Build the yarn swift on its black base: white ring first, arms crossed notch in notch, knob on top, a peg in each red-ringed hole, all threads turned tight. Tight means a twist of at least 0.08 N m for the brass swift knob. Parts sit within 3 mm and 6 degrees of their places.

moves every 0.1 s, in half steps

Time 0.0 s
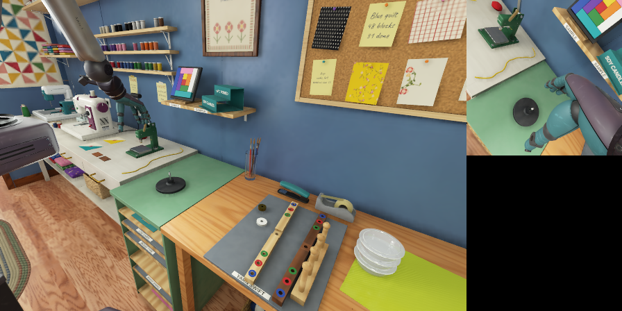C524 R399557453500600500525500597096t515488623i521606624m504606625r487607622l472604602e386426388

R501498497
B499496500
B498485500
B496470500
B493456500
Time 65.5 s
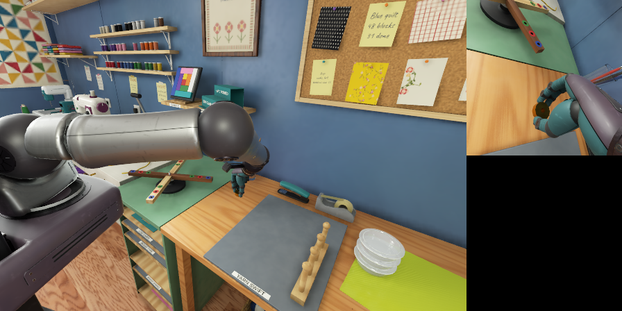C524 R505619433501600500456500590024t515525624i524564626m506566625r490542556l478542551e496525335

R383484528500424500500
R384484532501424502500
R385484534501424502500
R386484536501424502500
R386484538500426500500e487514589
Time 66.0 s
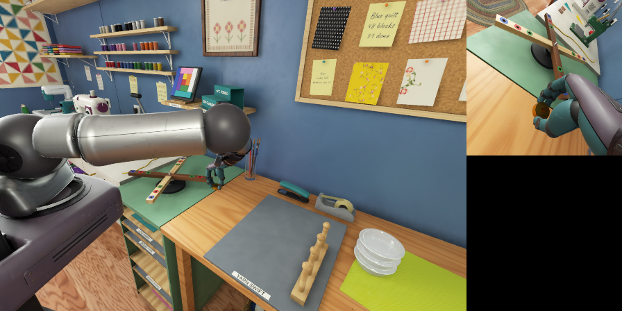C524 R483616439500600501418500558024t515525624i524564626m506566625r490542556l478542551e495528348

R387484540500426500500e482514597
R390484543500426500500e474512606
R392482549500424500500e465512615
R393484552500424500500e454516623
R394484556500424500500
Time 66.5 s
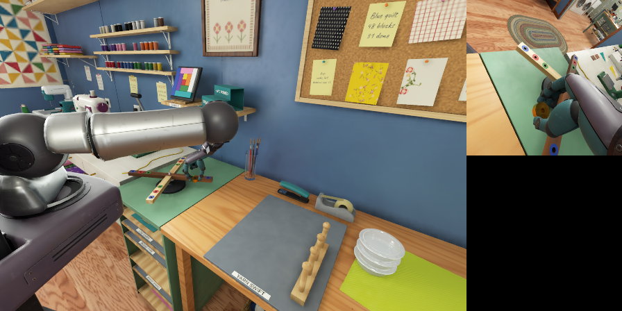C524 R458613449500600501400500500024t515525624i524564626m506566625r490542556l478542551e489530370

R396484560500424500500
R397484564500426500500
R398484566500426500500
R401486564500428500500
R406490561499430498500
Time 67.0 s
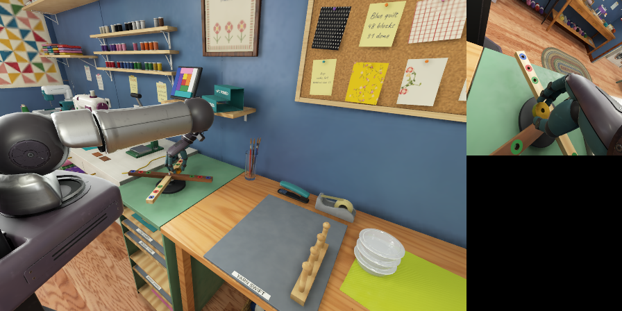C524 R436610463499600501415499448024t515525624i524564626m506566625r490542556l478542551e472532397

R420498552499440498500
R437508540500452500500
R458512525500468500500
R478508511
hold
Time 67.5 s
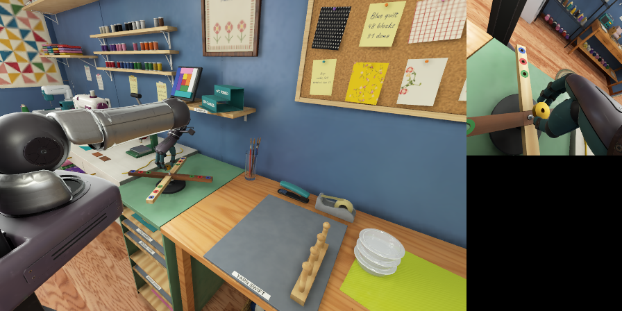C524 R424611471499600500436499423024t515525624i524564626m506566625r490542556l478542551e453535412

hold
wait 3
R501498497
R503500497
Re500508500
hold
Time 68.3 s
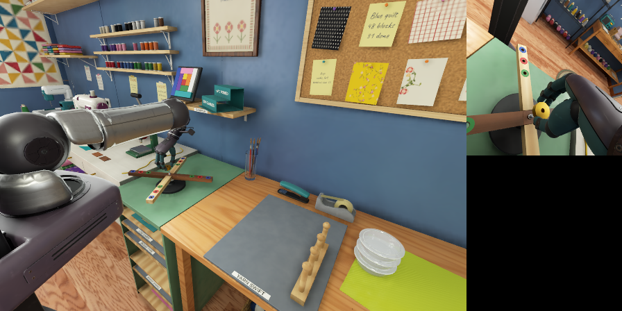C524 R424611472499600500436499423024t515525624i524564626m506566625r490542556l478542551e453536412

hold
hold
hold
R504506501
R508514504
R508520504
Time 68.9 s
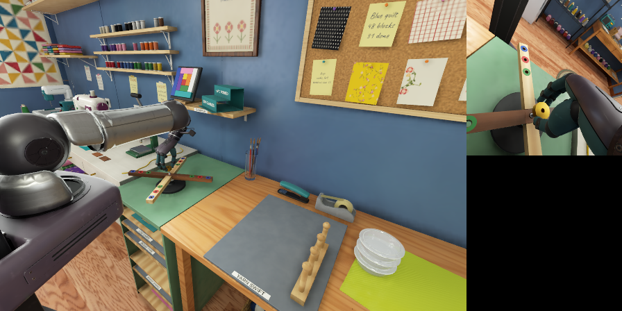C524 R425613472499600500436499423024t515525624i524564626m506566625r490542556l478542551e452537412

R505520503
R502520499
R502518499499504498500
R499512498500522500500
R500506500500548500500
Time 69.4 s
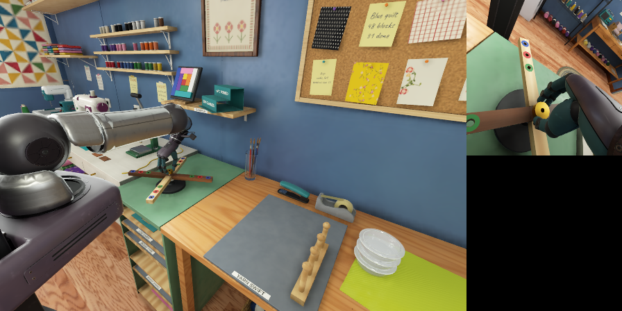C524 R425617473500600499431499427024t515526624i524564626m506566625r490542556l478542551e451540413

R498500501502586499500e581496446
R499500503502618499500
R499498503503638501500
R499498504501648502500e611468396
R502498506501650502500t499518495i498489497m501491497r500501499
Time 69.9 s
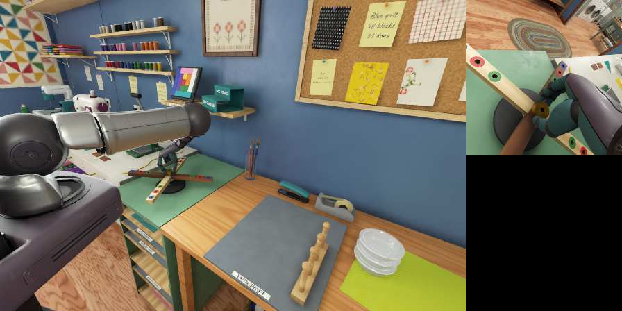C524 R425617473501600499400501506024t517526624i524564626m506566625r490542556l478542551e472536397

R503498508503648503500
R502498506503638503500
R502500506504628501500
R501502504503616501500
R503502503503608501500t498519495m499494497
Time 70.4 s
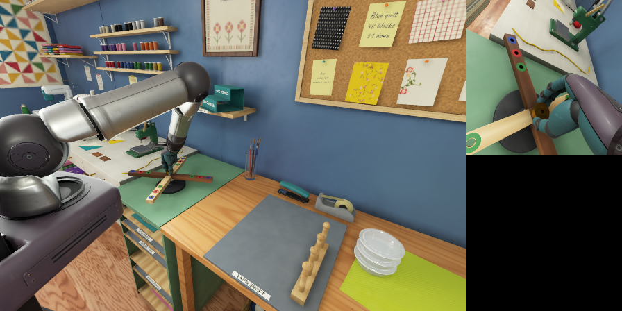C524 R424618473500600499447501585024t515524624i523562625m507564625r490543556l478542551e472510392

R507500502503602501500
R509498503504598499500t501520495i499493498e251384589
R512498504503598497500e244428573
R514498504503600495500e243466556
R513498502501600496500t504520495m500493498e241498538
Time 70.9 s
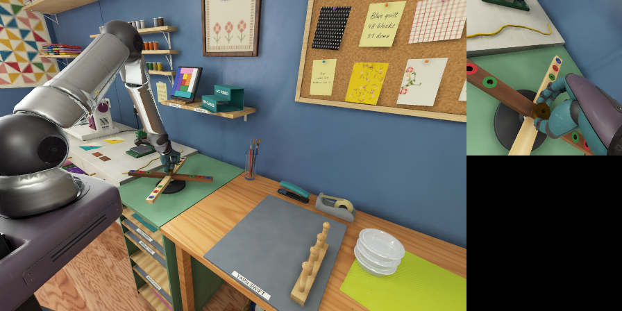C524 R424618474498600499516501599024t513524624i524562625m507565624r490543556l478542551e425486408

R513498500501596496500
R512500498501594496500
R512500498501592496500
R510498499501596496500e238650461
R506496500501600497500e277684450
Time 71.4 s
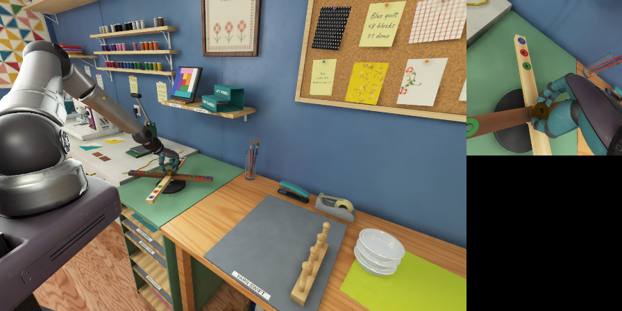C524 R426618473498600499575502566025t518523625i524562626m507563624r490543556l478542551e372499408

R506496498501608496500t497520495i498491497m500496499
R506496498501622496500
R505498496501636496500
R504498492499644496500i499494498
R503498491497648497500t503521495
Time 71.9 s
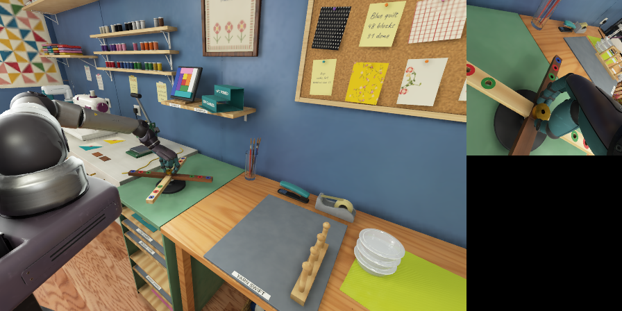C524 R426618474499600501598502479025t512523624i524561625m507565625r490543556l478542551e354532405

R503498491497650497500
R503498491497636497500
R501496491497592497500t506521495m499493498
hold
hold
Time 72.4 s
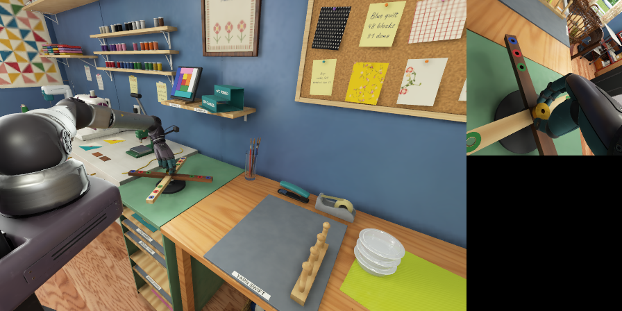C524 R426617473501600501559500419024t514524624i524562625m506565625r490543556l478542551e373538416

R503498495498504501500
hold
Ri498492497
Rt504518496i498492498m500494498
Rt502508498i499497499m500497499
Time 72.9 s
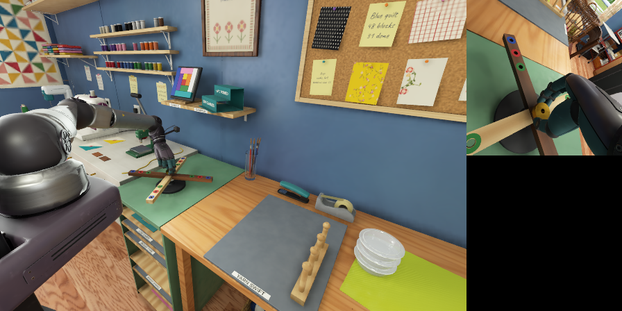C524 R426617473501600500558500419025t514524625i523563625m506565625r490543556l478542551e373538417

Rt500499500i501500500m500501500
Rt500498500i501503500m500503500
Rt500496500i500505500m500505500
Rt500493500i500512500m500509500r500499502l500499501
Rt501494500r500498506l501498505
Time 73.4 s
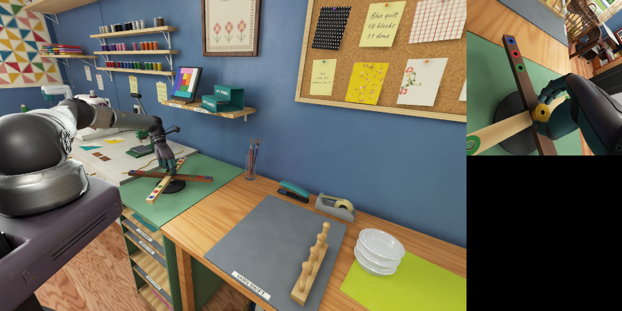C524 R426617473501600500558499419040t514517625i524572626m506573625r490542557l478541552e374538417

Rt501499500r500499504l500499504
Rr500497504l500499503
Rt500503500r500499505l500500502
R501498497500498500500
R499500498501466502500r500501503l501500502e462504481
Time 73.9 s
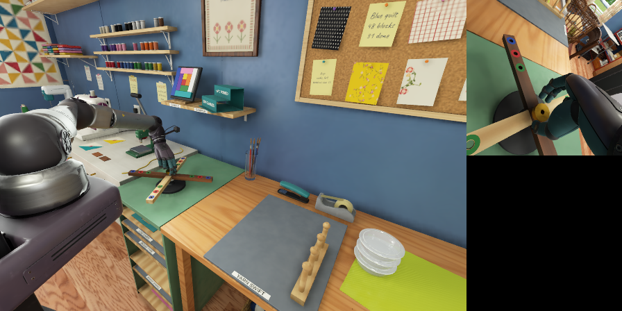C524 R426617473501600500559499420042t515518625i524575626m506575625r490540565l478540557e373538417

R496500501501418502500l500500502
R494496500501378502500r500500501l500500502
R496492501502358499500
R499490498501352497500e405442430
R501494497501350497500l501499501e440414446
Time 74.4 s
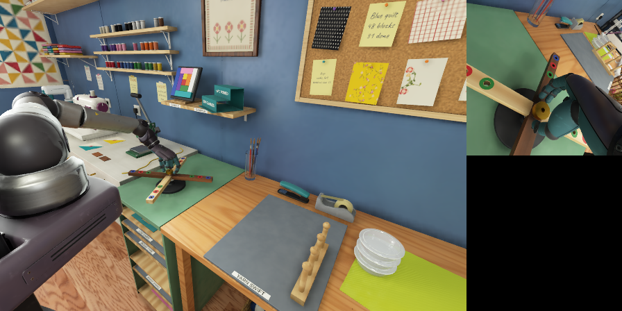C524 R425617473498600500600502495042t515518625i524575626m506575625r490540566l478540559e354532405

R501494497501360496500
R503496497501376496500
R503498495501388497500
R503498495501398497500
R499494498504402499500
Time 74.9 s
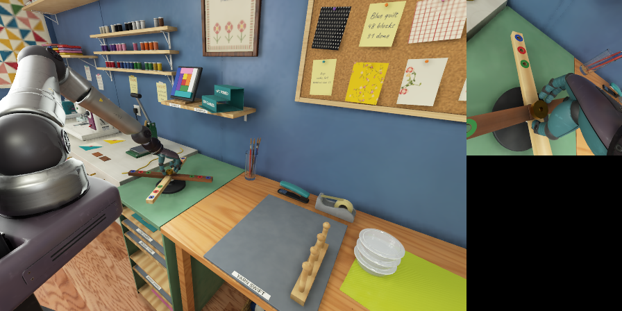C524 R426618472500600498568502573042t515518625i524575626m506575625r490540566l479539560e368502407

R495490504504404501500e761382525
R494488506505404503500e765424505
R492488507503402503500e759460486
R495490504503400503500e761492468
R499490503503400503500
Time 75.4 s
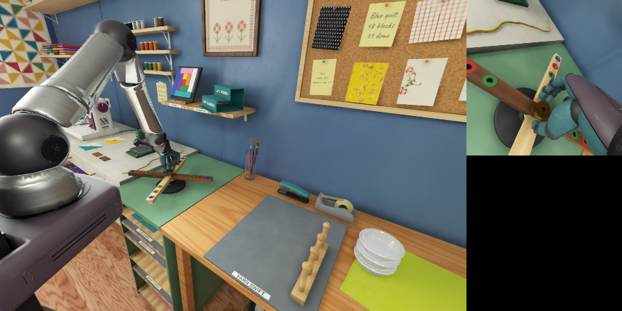C524 R424618473501600498511502599042t515518625i524575626m506575625r490540566l479539560e420486409

R501492502503402503500
R504494501503406503500
R507492502503404501500e741652401
R511490503503400501500e701688401
R511490503503392501500e639696424
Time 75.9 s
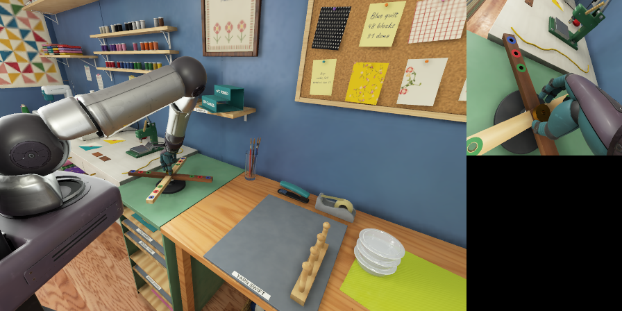C524 R423617473502600499437502577042t515518625i524575626m506575625r490540566l479539560e470507393

R511492501501380504500e571686468
R508496497501366502500e509652516
R504502494499356503500
R499506492499350503500
R497504492497350503500
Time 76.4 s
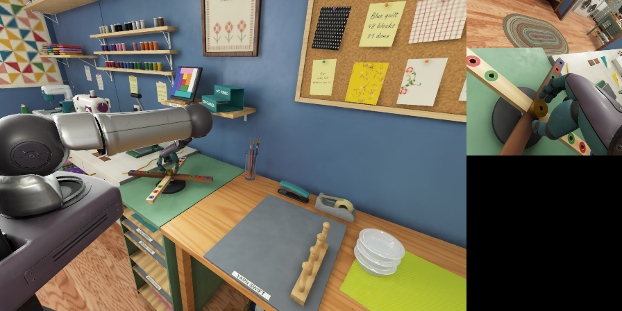C524 R425617474501600501401501490042t515518625i524575626m506575625r490540566l479539560e473536396

R497504492496352501500t500504500i500496500m500496500
R498502494498390501500t500506500i500495500m500495500
R496500495498436501500t500506500i500494500m500495500
Rt500505500i500494500m500495500
R501498496t500501500i500494500m500495500
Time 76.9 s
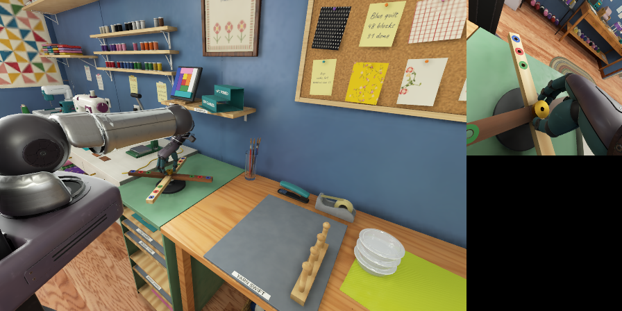C524 R425618473499600501424500435029t515524625i524568626m506568625r490540566l479539560e456540410

Ri500494500m500495500
R499498498499500498500i500499500m500497500
Rt501509498i499497499m500498499
Rt501516496i499495498m500496498r500500497l500500498
Rt501520495i499492498m499493497
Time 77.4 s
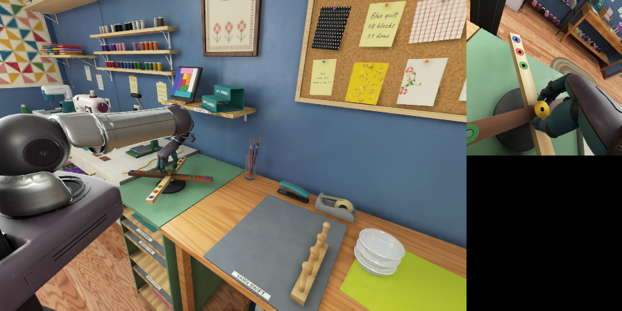C524 R425618473500600500424500435026t515525624i524566626m506566625r490540564l479539558e455540411

R501498497500504500500t501518496r500500497l501500497
R499498498500538500500i498491498r500500497e535502473
R499500498500586500500r500500497l501501497
R499500498500624500500r500500497
R500498500501642502500e615472394
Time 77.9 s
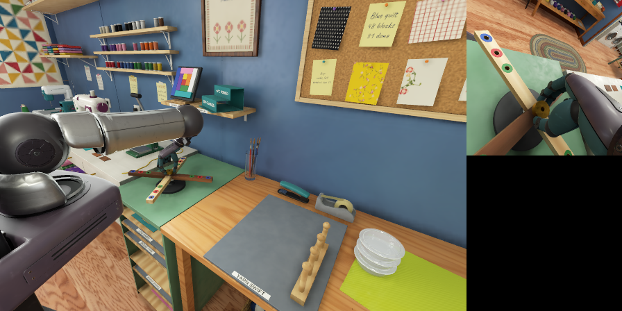C524 R425618473501600500402501478025t515526625i524566626m506566625r491540560l480540554e465539403

R500498500501648502500r500500497l500500498
R501498502503650501500
R501498502503642501500
R498500501503630501500t500517495r499501499l500501499
R498502501503618503500
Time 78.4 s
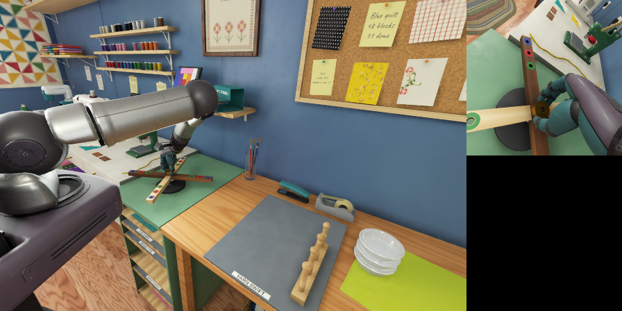C524 R425618473501600499430502572025t515525625i524565626m506566625r490540557l479540552e477520389

R497502499503606503500
R500500500503598501500i499493498r500501499l500501499
R503498501502594499500e262372590
R503498501502594499500t505517496r500502499
R505498503501596497500
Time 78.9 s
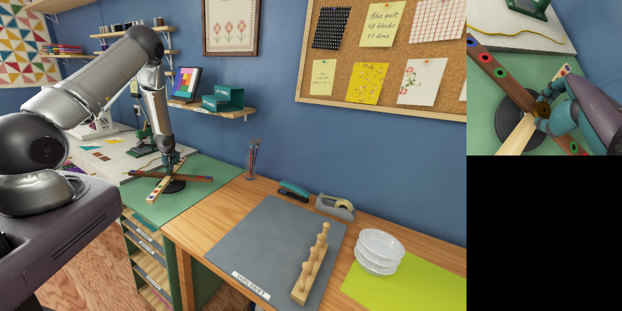C524 R425619473499600499494501600025t513526624i524565626m505567625r490542556l478542551e440489405

R504498501501596497500
R504498501501596496500
R504500499501596496500
R502500499499594498500t500516496i499491498
R500500500499596498500e226630467
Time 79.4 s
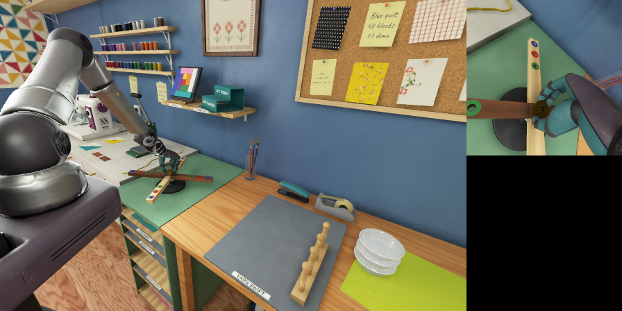C524 R425618473499600499560501580025t518525624i525566626m506565625r490543556l478542551e388491410

R501498502499602498500t497517496i498491497e252670452
R499496503501608497500
R498496501501620496500
R497498499499634496500t498519495i499494498m501496498
R497498497499644496500
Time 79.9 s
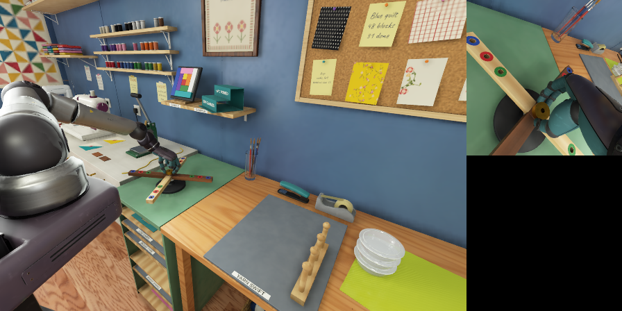C524 R426618473498600501600502507025t512524625i524563625m506565625r490543556l478542551e352525403

R498500494497648497500
R498500494497650499500t505519495i499495499m500494498
R498500494496644499500
R498498494496606499500t507518496m499493498
R498498494
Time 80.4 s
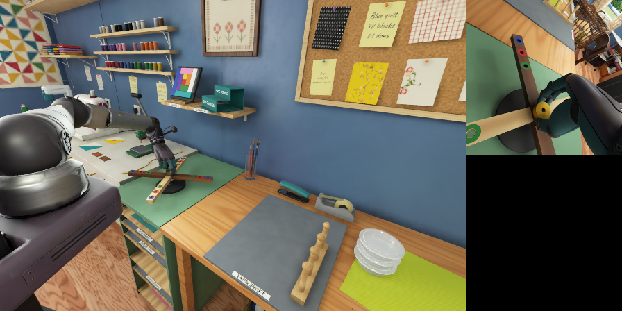C524 R426618473501600501563500422025t511525624i524564625m506567625r490543556l478542551e371537415

R498498494496522501500t508518495m500492497
hold
hold
hold
Rt502510498i499496499m500496499
Rt500501500i500499500m500499500
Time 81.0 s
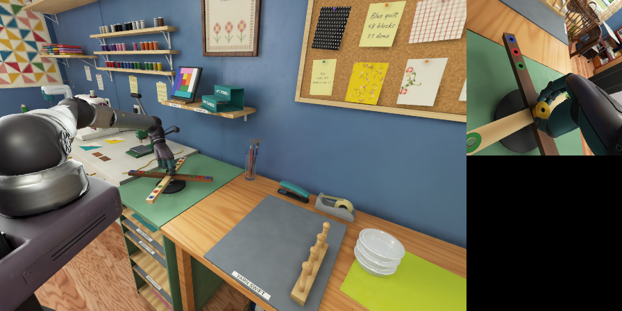C524 R426618473501600500558500418026t514525625i524564625m506567625r490543556l478542551e374537417

Rt500498500i500502500m500502500
Rt500497500i500504500m500504500
Rt501493500i500511500m500509500r500499502l500499501
Rt501493499i500509500m500507500r500499504
Rt501497500r500499503l501498505
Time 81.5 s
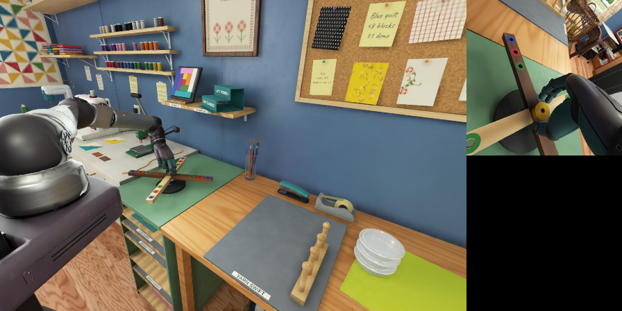C524 R426618473500600500558500419043t514517624i524574625m507575625r490542559l478541552e374538417

Rr500499506l501499503
R499500498501478502500t500502500e475506487
R500498500503432501500r500499505l500500502
R500494500502388499500t500501500r500500502
R499490498502362499500r500500502
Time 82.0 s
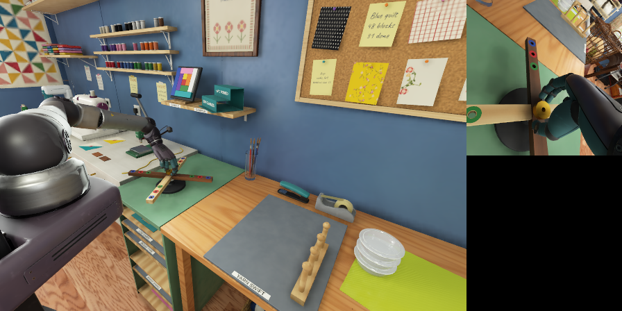C524 R425618473499600501586501449042t515518624i524575625m507575625r490540565l478539557e365537412

R501490497499352498500l500500502e398448427
R503494497499350498500
R501496497501356496500l500500502
R503496497501368497500
R503498495501380497500
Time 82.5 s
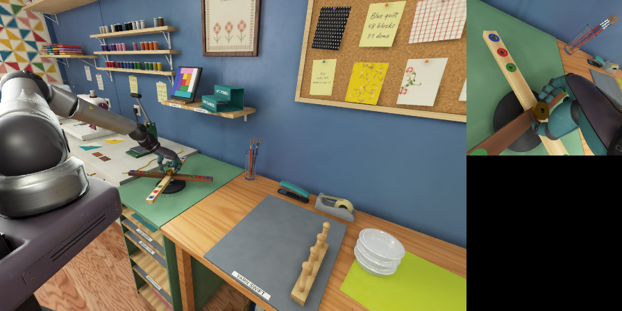C524 R425618473499600499588502547042t515518625i524575625m507575625r490540566l478539559e354518403

R503498495501390497500
R499496498503396497500
R494492502504400499500e759380525
R493488504504400501500e762420508
R493488504505402503500
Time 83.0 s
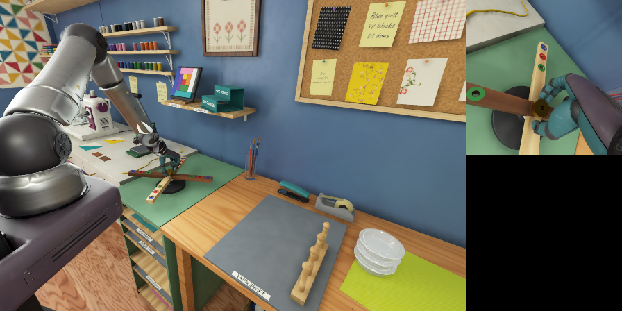C524 R425619473501600498533502595042t515518625i524575625m507575625r490540566l478539559e398488410

R495488504504402505500
R497492503504404505500
R501492502503406503500
R503494501503410503500
R507492502503412501500e740634403
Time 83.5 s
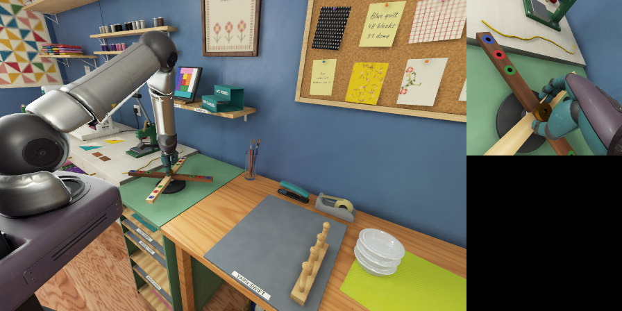C524 R423619473501600499465502593042t515518625i524575625m507575625r490540566l478539559e449492402

R510490505503410501500e702668405
R512488504503404501500e650678418
R509492501501396504500
R508494497501380502500
R503498497501364502500
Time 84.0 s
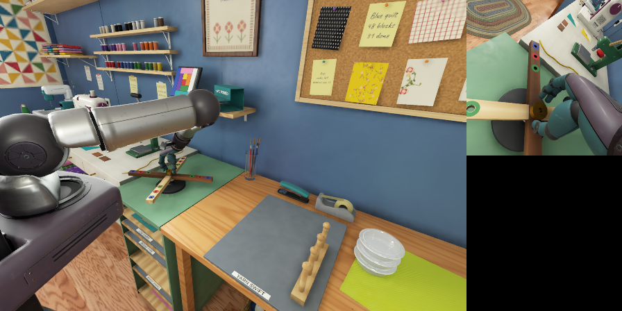C524 R425617474502600500410501543042t515518625i524575625m507575625r490540566l478539559e478526389

R501502496501354502500
R498504494499350503500
R497506492498350501500
R496502493498364501500t500505500i500495500m500495500
R496500495497408499500
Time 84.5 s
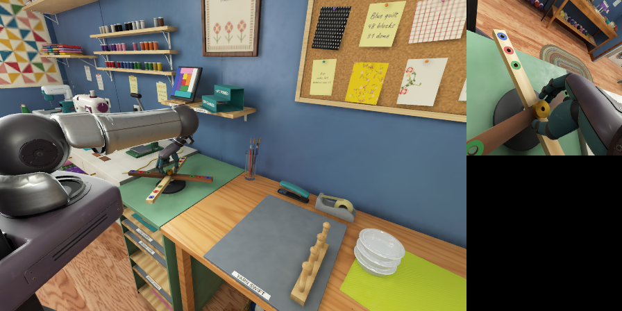C524 R425618473499600501417500445037t515521625i524572625m507573625r490540566l478539559e461539406

R497496497497452499500t500505500i500495500m500495500e446510535
Rt500505500i500495500m500495500
Rt500505500i500495500m500495500
Rt500500499i500495500m500495500
Ri500495500m500499500
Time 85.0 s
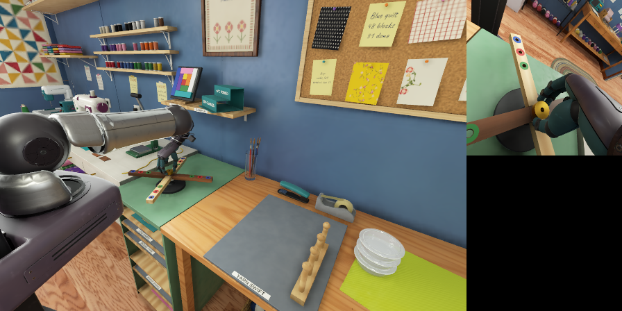C524 R425618473500600500425500434028t515523625i524566626m507566626r490540566l478539559e455541411

Rt500507499i499498500m500498499
Rt501515498i499497499m500496498r500500497l501500498
Rt501520495i499494497m499493497
R499500498500516500500t501518495i499493497r500500497l501500497
R499500498500558500500t501518495i499492497m500492497r500500497
R500500500502604499500i499492498r500500497l500500498e595490430
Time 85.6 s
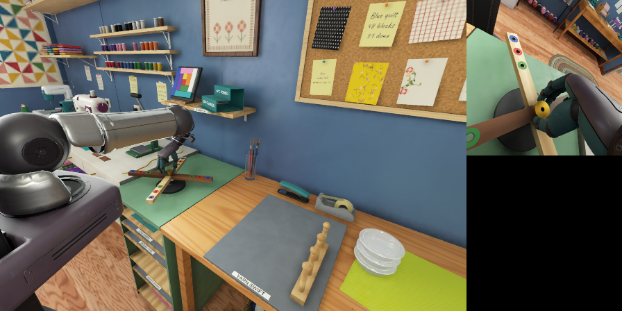C524 R425618473501600500418500443025t515526624i524565625m506566625r490540562l479539556e458540409

R500498500503634501500r500500497l500500498
R500498500501646502500
R500498500501650504500i498492498r500500497l500501498
R501498502501646504500e558412426
R498498501503636501500r500501498l500501498
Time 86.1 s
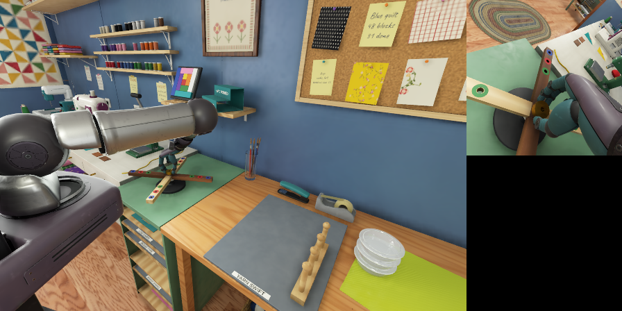C524 R425618473501600499408501539025t515526624i524566625m507566625r491540558l479540553e478530390

R498500501503626501500
R497502499503614501500
R497502499503604503500r499501499l500501499
R500500500503596501500
R503498501502594499500
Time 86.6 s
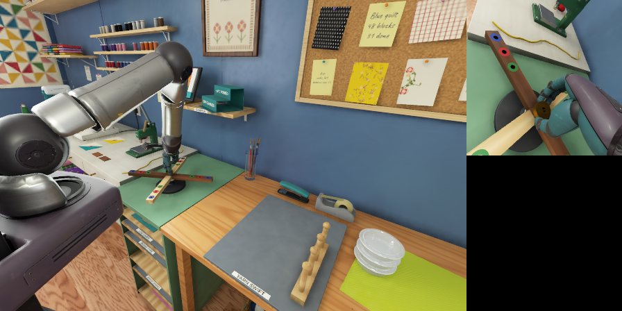C524 R424619473499600499467501594025t512526624i524564625m507567625r490542557l478542551e455496400

R503498501502596499500t505517496r500501499
R504498501501598497500
R504498501501598497500
R504500501501598496500
R502500499499596496500
